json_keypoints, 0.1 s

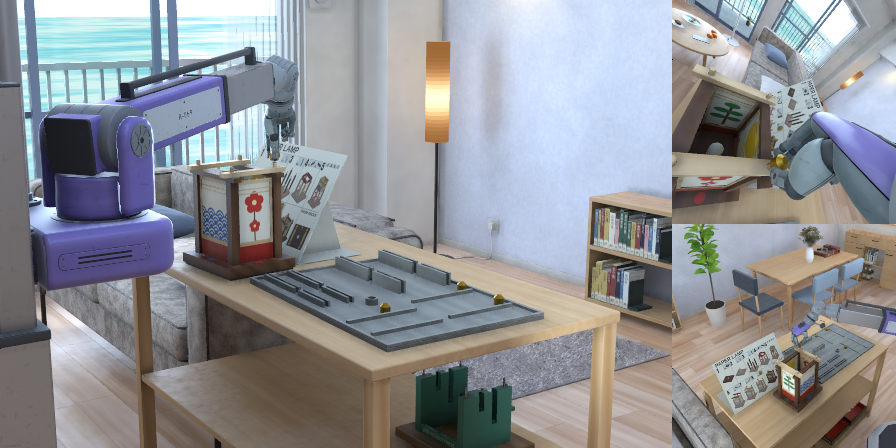R 649 468 1066, 3 0 -100, 42 91 1, 13, tips 15 32 122, 24 59 122, 6 60 123, -8 29 64, -17 31 57. Base. Camera -507 -1617 1399, 53 82 -21, 84 -54 -1
{"arm": {"points": [645.6, 467.8, 1186.4, 642.1, 453.0, 1066.3, 655.9, 482.5, 1066.6], "thumb": [15.2, 31.6, 121.9], "index": [23.9, 58.8, 122.1], "middle": [6.5, 59.5, 123.1], "ring": [-8.0, 28.8, 63.9], "little": [-17.2, 31.2, 56.6]}, "base": [0.0, 0.0, 0.000]}

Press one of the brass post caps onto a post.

{"arm": {"points": [644.8, 468.4, 1182.1, 645.2, 458.9, 1062.0, 653.7, 477.0, 1062.3], "thumb": [17.6, 49.7, 114.9], "index": [22.4, 51.2, 120.3], "middle": [5.9, 49.9, 119.0], "ring": [-7.7, 28.7, 63.2], "little": [-16.5, 31.2, 57.4]}, "base": [0.1, 0.0, 0.000]}
